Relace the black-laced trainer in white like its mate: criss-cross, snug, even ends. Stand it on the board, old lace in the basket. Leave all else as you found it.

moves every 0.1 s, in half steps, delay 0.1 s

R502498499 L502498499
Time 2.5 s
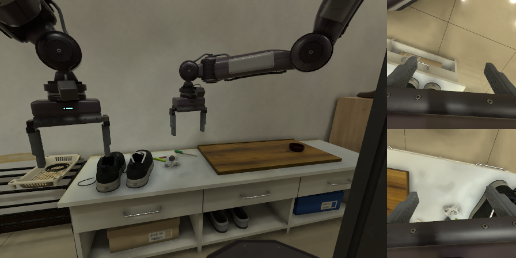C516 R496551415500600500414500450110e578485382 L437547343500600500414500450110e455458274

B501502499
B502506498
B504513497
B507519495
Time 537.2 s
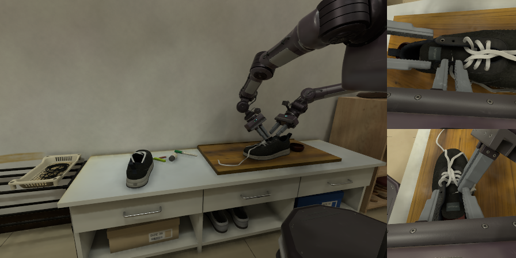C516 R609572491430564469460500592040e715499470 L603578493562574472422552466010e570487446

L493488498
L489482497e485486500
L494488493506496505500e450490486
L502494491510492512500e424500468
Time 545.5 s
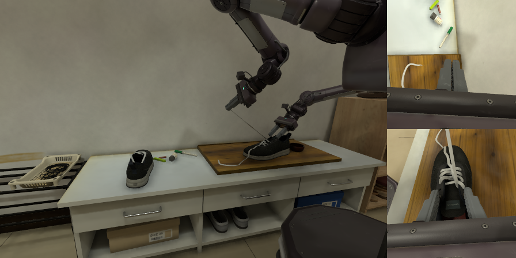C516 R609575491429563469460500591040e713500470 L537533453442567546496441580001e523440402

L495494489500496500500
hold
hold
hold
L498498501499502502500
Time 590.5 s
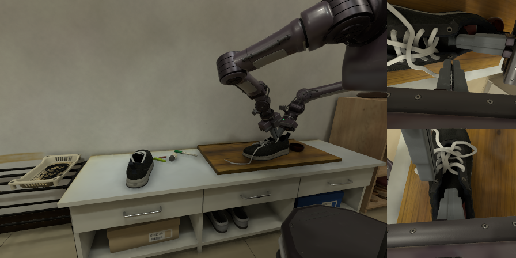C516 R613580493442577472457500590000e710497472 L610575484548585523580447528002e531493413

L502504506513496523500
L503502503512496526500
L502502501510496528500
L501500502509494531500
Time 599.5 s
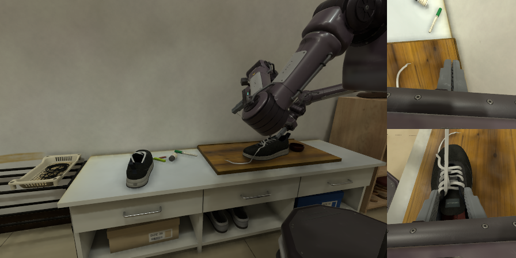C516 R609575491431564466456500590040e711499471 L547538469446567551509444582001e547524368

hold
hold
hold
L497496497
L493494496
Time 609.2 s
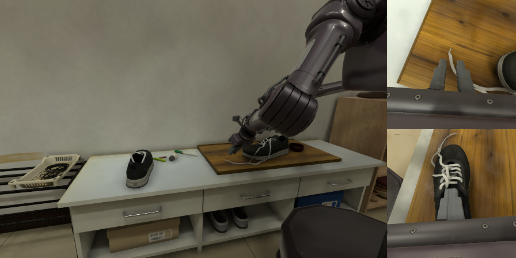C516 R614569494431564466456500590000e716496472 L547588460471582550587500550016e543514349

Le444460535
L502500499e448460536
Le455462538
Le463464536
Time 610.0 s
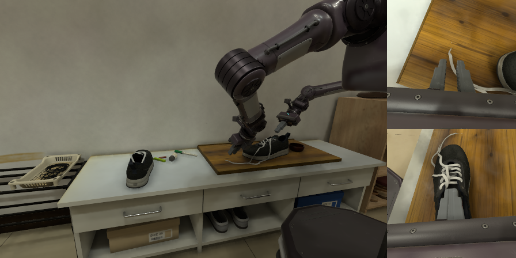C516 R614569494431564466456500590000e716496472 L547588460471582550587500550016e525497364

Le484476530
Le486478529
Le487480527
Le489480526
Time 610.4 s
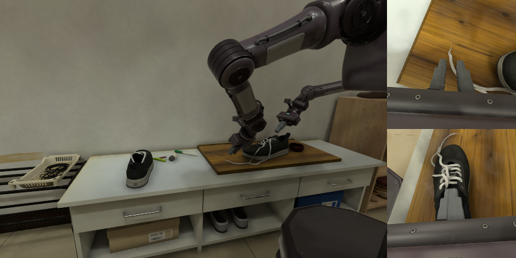C516 R614569494431564466456500590000e716496472 L547588460471582550587500550016e521492371

Le491480526
Le491482528
Le493484525
Le493482525
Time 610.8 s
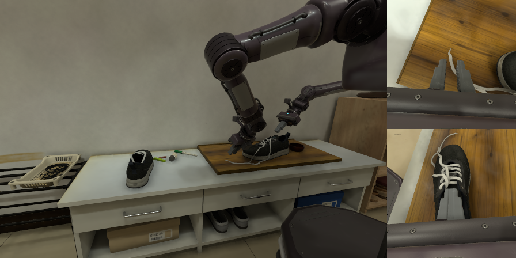C516 R614569494431564466456500590000e716496472 L547588460471582550587500550016e519488376

L501498498e493480527
Le497486524
hold
hold
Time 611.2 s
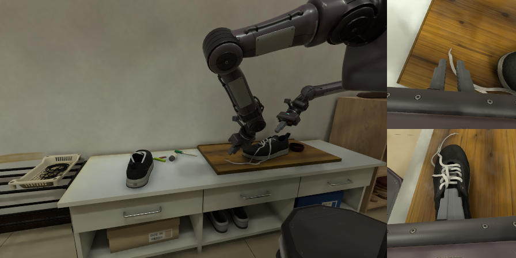C516 R614569494431564466456500590000e716496472 L547588460471582550587500550016e518484380

hold
hold
L493518510510492505500
L486538523518482511500
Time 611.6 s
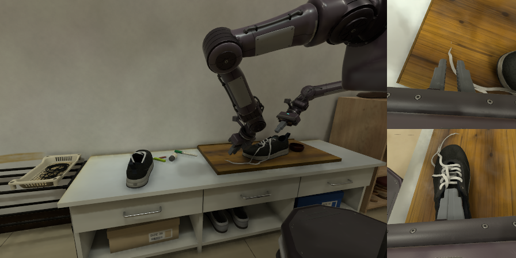C516 R614569494431564466456500590000e716496472 L546590461469580551585500552016e519486381

L485546525519478513500e523552551
L485540521517480514500
L491528513511488509500
L499520502
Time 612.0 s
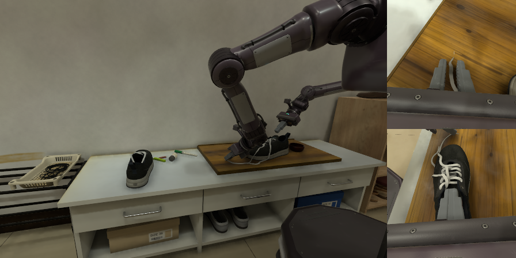C516 R614569494431564466456500590000e716496472 L543599465455571555578500563016e524496391

hold
hold
L502502499
L502502499500500500497
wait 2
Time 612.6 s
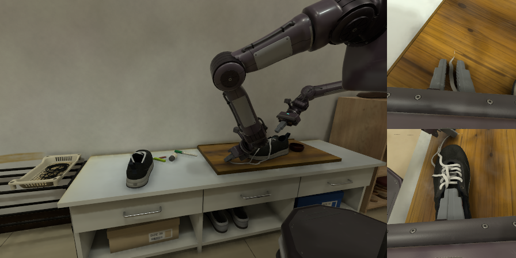C516 R614569494431564466456500590000e716496472 L543600465455570555577500564016e524497391

L501502498500502500496
L501502498
L501502498499500498497
hold
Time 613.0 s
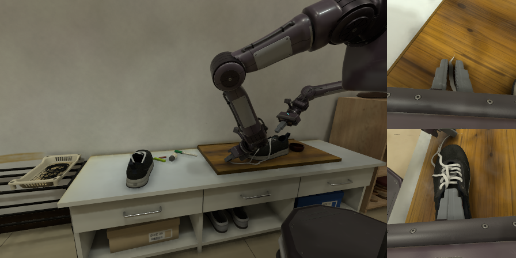C516 R614569494431564466456500590000e716496472 L543600466455570556578500563008e524497391

L501502498498500501497
hold
hold
hold
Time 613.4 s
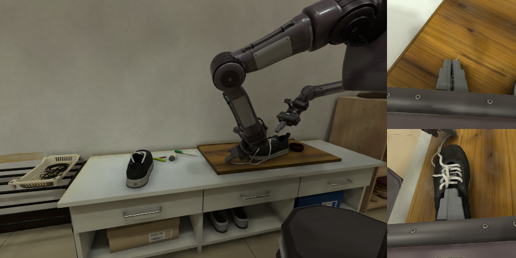C516 R614569494431564466456500590000e716496472 L543600465454570555577500563002e524497391

hold
R504498499500502500500 L502476499
L502448499499500498500
R504498499 L502430506502494491500
L503428512502488485500
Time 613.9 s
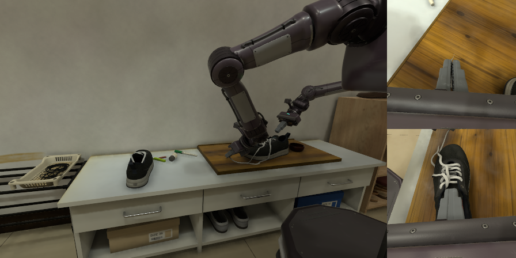C516 R614569494431564467457500590000e717496471 L543590466456571554576498565002e521492387

L504426522503480476500
L505426530506472469500
L503426532506468465500
L503422530505468461500
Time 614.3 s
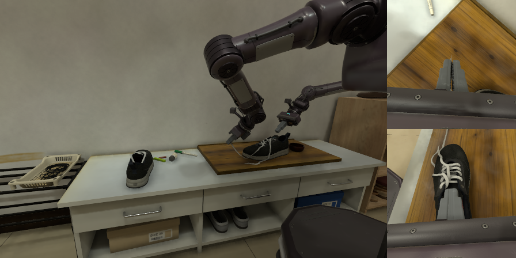C516 R614569494431564467457500590000e717496471 L544574472462578550560480577002e519488382

L502420527505466459500
L497428520504462457500e497488518
L496438514506460457500
L496444507506460457500
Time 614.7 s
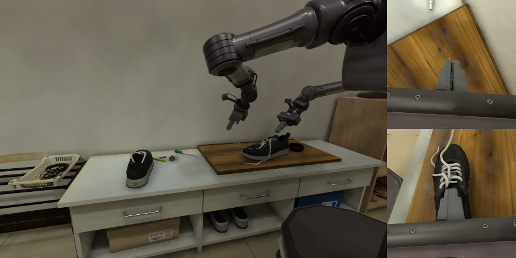C516 R614569494431564467457500590000e717496471 L544558477476586545527461588002e519485383

L497448505505462455500
L497448505507462454500
L497454505508462456500
L502464508506462457500
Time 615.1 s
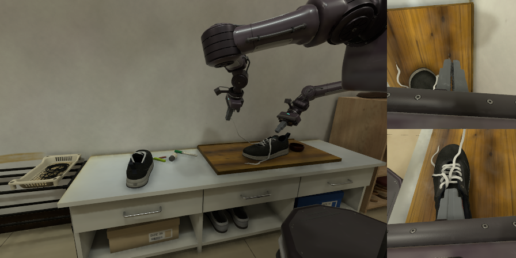C516 R614569494431564467457500590000e717496471 L543547478494589545485454588002e517480379

L508476512504460457500
L515488516497458461500
L525502520489458464500
L534518523485458465500
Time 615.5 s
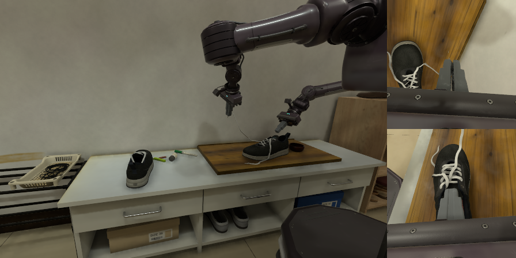C516 R614569494431564467457500590000e717496471 L546545482507590543446467578002e518482382

L541532526483458463500
L544538531483456463500
L545540533484456465500
L546542530484456465500
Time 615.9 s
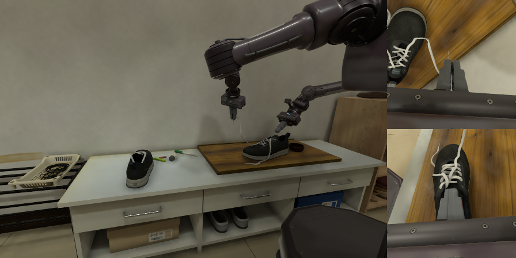C516 R614569494431564467457500590000e717496471 L555553489519591536418495557002e522491393

L546542530484456465500
L546538530484458465500
L548534530484458465500
L552530527484456465500
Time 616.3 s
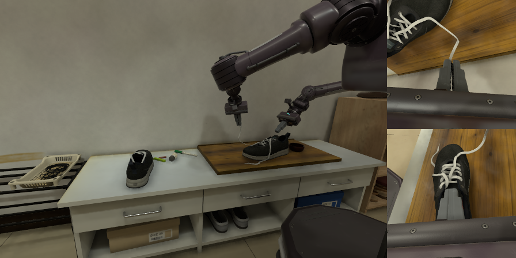C516 R614569494431564467457500590000e717496471 L565562496533589532407526525002e529499401

L559522522482456466500
L572512517476458467500
L582502511473460471500
L590492507473460471500e534522530
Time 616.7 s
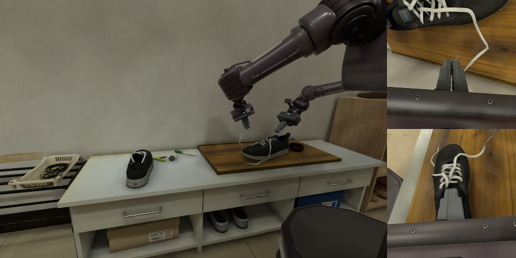C516 R614569494431564467457500590000e717496471 L581566500545585529414550488002e536506407

L587492499475462472500e529520521
L572502496481472478500e527522513
L552514493488482487500
L535526490
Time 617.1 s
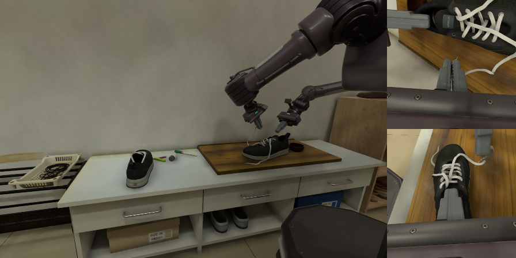C516 R614569494431564467457500590000e717496471 L596567500552581527428559462002e542511409

L522526489
L508514493500500500500
L501502498
L500498500
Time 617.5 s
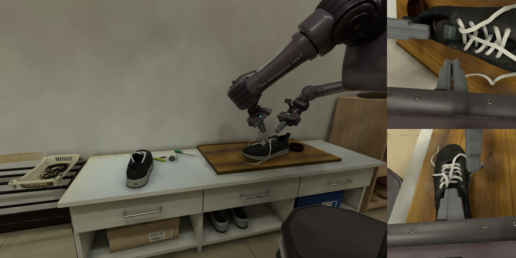C516 R614569494431564467457500590000e717496471 L599570498552581527429559461002e543513409

hold
hold
hold
hold
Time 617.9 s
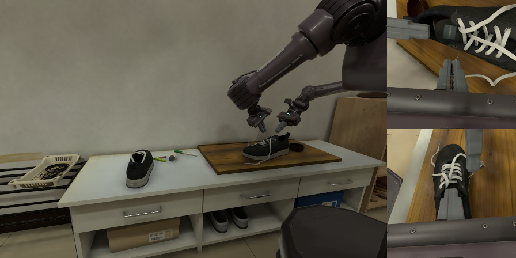C516 R614569494431564467457500590000e717496471 L599570498552581527429559461002e543513409

hold
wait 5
L513494496
L522492496
L517494495
